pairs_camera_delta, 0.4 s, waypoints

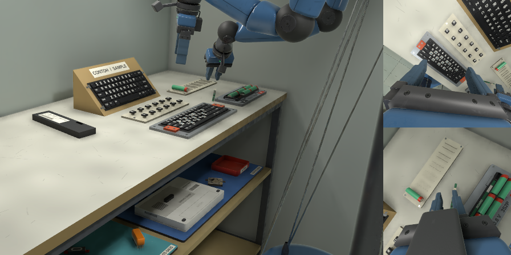R 79 -194 1721, -20 57 80, 97 -2 26, 26. L -33 -213 1345, -16 90 40, -6 -41 91, 94. Base. Camera 443, 7 -94 -32

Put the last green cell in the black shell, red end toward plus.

R: position x=-79 y=-6 z=-1 rotation rx=+2.2 ry=-24.0 rz=-7.6 | L: position x=+0 y=+0 z=+0 | base forward=+0 left=+0 turn_left=+0.0
